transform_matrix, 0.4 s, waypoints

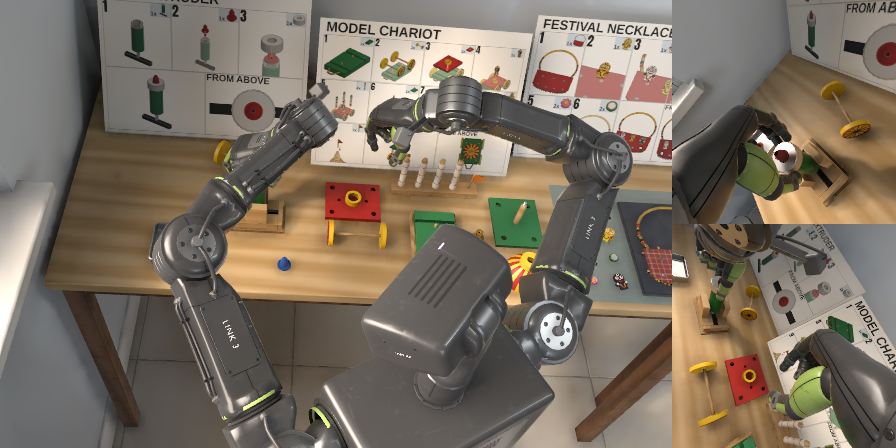R 448 -185 200, 0 1 -100, 97 26 0, 17, tips 15 25 124, 15 69 125, 6 44 74, -9 40 66, -21 39 59. L 548 18 126, -1 -1 -100, -72 -69 2, 41, tips 15 -19 124, 24 -74 125, 6 -75 126, -10 -41 63, -22 -39 58. Base. Camera -202 369 1132, 48 -35 -81, -49 -87 9
right matrix: -0.256 0.967 -0.002 0.448 0.967 0.256 0.006 -0.185 0.006 0.000 -1.000 0.200; gripper: 0.017; thumb: 0.015 0.025 0.124; index: 0.015 0.069 0.125; middle: 0.006 0.044 0.074; ring: -0.009 0.040 0.066; little: -0.021 0.039 0.059
left matrix: 0.693 -0.721 -0.008 0.548 -0.721 -0.693 -0.015 0.018 0.005 0.016 -1.000 0.126; gripper: 0.041; thumb: 0.015 -0.019 0.124; index: 0.024 -0.074 0.125; middle: 0.006 -0.075 0.126; ring: -0.010 -0.041 0.063; little: -0.022 -0.039 0.058
base: 0.000 0.000 0.000

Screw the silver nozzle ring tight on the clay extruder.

right matrix: -0.256 0.967 -0.001 0.448 0.967 0.256 0.007 -0.185 0.007 0.001 -1.000 0.200; gripper: 0.016; thumb: 0.015 0.024 0.124; middle: 0.006 0.042 0.073; ring: -0.010 0.040 0.066
left matrix: 0.983 -0.185 -0.015 0.549 -0.186 -0.983 -0.009 0.018 -0.013 0.012 -1.000 0.126; gripper: 0.040; middle: 0.006 -0.074 0.125; ring: -0.010 -0.040 0.065; little: -0.021 -0.039 0.059
